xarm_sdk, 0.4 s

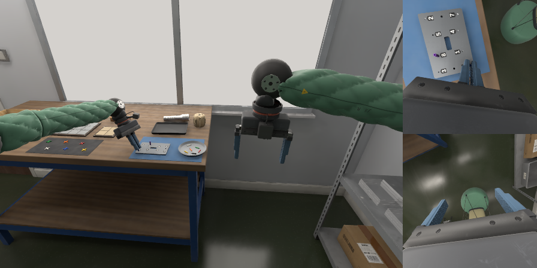R 638 -48 230, 0 0 -100, 0 -100 0, 110. L 909 476 31, -16 -47 -87, -95 32 0, 4. Camera 154 20 546, 86 17 -47, 19 -98 0
right.set_servo_cartesian([638.3, -48.2, 229.8, 179.8, 0.1, 0.0])
right.set_gripper_position(850)
left.set_servo_cartesian([909.2, 476.0, 31.2, -179.9, -29.9, -108.9])
left.set_gripper_position(33)

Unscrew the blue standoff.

right.set_servo_cartesian([639.3, -48.7, 230.0, 179.8, 0.2, 0.0])
left.set_servo_cartesian([906.7, 476.3, 31.4, -180.0, -30.0, -62.9])
left.set_gripper_position(2)
